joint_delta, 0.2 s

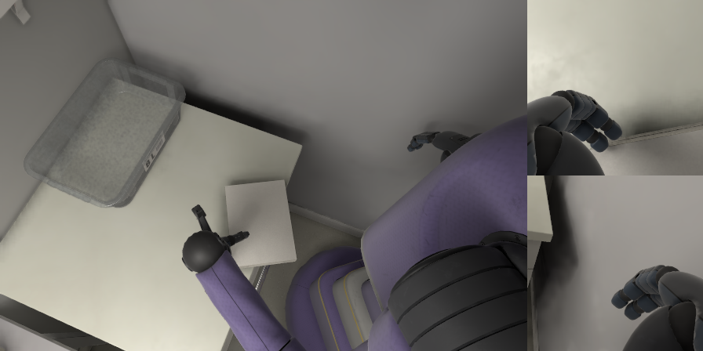R joints -1 13 -48 121 -10 -84 45, 284 -42 1061, -12 8 -99, 99 12 -11, 83, tips 17 -11 104, 26 92 107, 7 92 107. L joints -21 17 27 102 33 -90 89, 240 424 979, 24 -68 -69, 24 -65 72, 66, tips 17 1 105, 26 -81 107, 7 -81 107. Torso joints 630. Camera 72 423 1793, 36 -13 -92, -28 -96 2

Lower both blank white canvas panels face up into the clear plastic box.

L474458546538522497544499t500501500i500500500m500500500
